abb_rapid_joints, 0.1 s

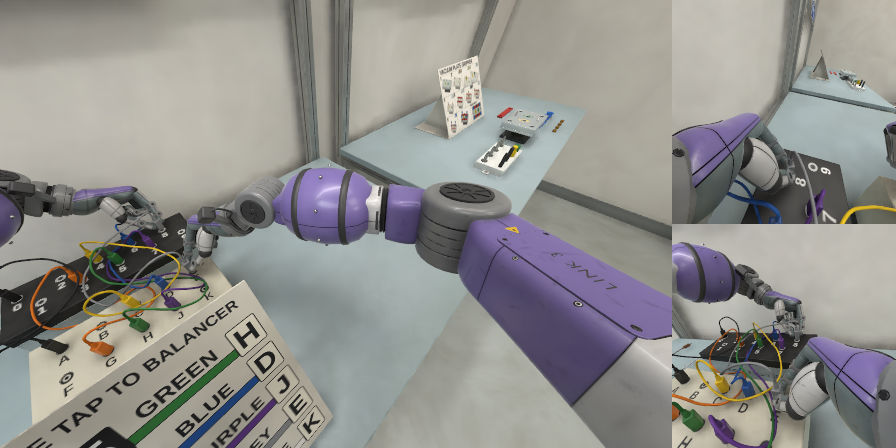R joints 95 -2 -92 75 -93 32 -140, 414 290 127, -46 46 -76, 71 70 0, 1, tips 16 35 123, 17 56 126, 7 45 62, -10 43 56. L joints 89 57 -77 30 143 -77 -42, 533 434 121, -17 -62 -76, -97 26 0, 0, tips 17 -36 124, 17 -58 125, 7 -45 62, -10 -44 55. Torso joints 472. Base. Head 0 46. Camera 146 -1 512, 70 0 -72, 0 -100 0
T_ROB_R: MoveAbsJ [94.7,-1.9,-92.2,74.5,-93.3,32.4,-140.2], vmax, fine, tool0;
T_ROB_R: g_MoveTo 0.8;
T_ROB_R: Set_thumb [15.8,34.9,123.5];
T_ROB_R: Set_index [16.9,56.2,125.5];
T_ROB_R: Set_middle [6.9,45.2,62.4];
T_ROB_R: Set_ring [-9.8,42.6,56.4];
T_ROB_L: MoveAbsJ [89.1,56.8,-76.9,30.3,142.7,-77.1,-41.9], vmax, fine, tool0;
T_ROB_L: g_MoveTo 0.2;
T_ROB_L: Set_thumb [16.7,-36.2,123.8];
T_ROB_L: Set_index [16.9,-57.7,125.3];
T_ROB_L: Set_middle [6.6,-45.1,62.1];
T_ROB_L: Set_ring [-9.9,-43.8,55.3];
Set_torso [471.7];
Set_base [0.0,0.0,0.0];
Set_head [0.0,45.8];

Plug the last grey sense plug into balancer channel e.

T_ROB_R: MoveAbsJ [94.1,-2.1,-92.6,73.9,-93.5,32.2,-140.8], vmax, fine, tool0;
T_ROB_R: g_MoveTo 0.0;
T_ROB_R: Set_thumb [18.4,60.3,112.6];
T_ROB_R: Set_index [21.0,29.3,112.4];
T_ROB_R: Set_middle [6.9,45.2,62.3];
T_ROB_R: Set_ring [-9.8,42.6,56.3];
T_ROB_L: MoveAbsJ [88.3,55.8,-76.7,28.4,142.7,-77.5,-43.1], vmax, fine, tool0;
T_ROB_L: g_MoveTo 0.0;
T_ROB_L: Set_thumb [18.1,-62.4,112.6];
T_ROB_L: Set_index [20.9,-30.7,112.2];
T_ROB_L: Set_middle [6.5,-45.2,62.1];
T_ROB_L: Set_ring [-9.9,-43.9,55.3];
Set_base [0.0,0.2,0.0];
